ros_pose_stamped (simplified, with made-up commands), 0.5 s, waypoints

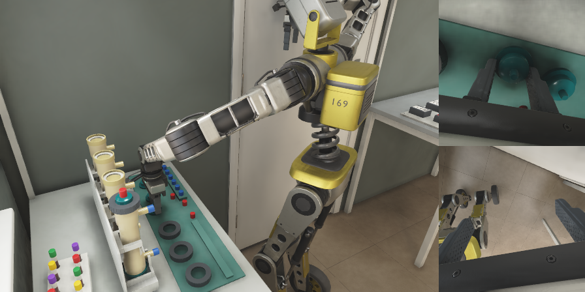R 275 -318 1226, 3 -7 -100, 13 -99 7, 110. L 391 405 786, 0 0 -100, 89 -45 0, 41. Base. Camera -291 1003 1503, 50 -72 -48, -82 -58 1
right_pose: {position: {x: 0.2751, y: -0.3184, z: 1.2256}, orientation: {x: 0.997, y: 0.065, z: 0.012, w: 0.035}}
right_gripper: {position: 0.1100}
left_pose: {position: {x: 0.3910, y: 0.4053, z: 0.7860}, orientation: {x: 0.852, y: 0.524, z: 0.002, w: 0.001}}
left_gripper: {position: 0.0411}
base: {forward: 0.0000, left: 0.0000, turn_left: 0.000}

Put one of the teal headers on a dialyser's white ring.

right_pose: {position: {x: 0.2752, y: -0.3183, z: 1.2257}, orientation: {x: 0.997, y: 0.065, z: 0.012, w: 0.035}}
left_pose: {position: {x: 0.3904, y: 0.4056, z: 0.8062}, orientation: {x: 0.852, y: 0.524, z: 0.002, w: 0.001}}
left_gripper: {position: 0.0246}
base: {forward: -0.0001, left: 0.0000, turn_left: 0.000}
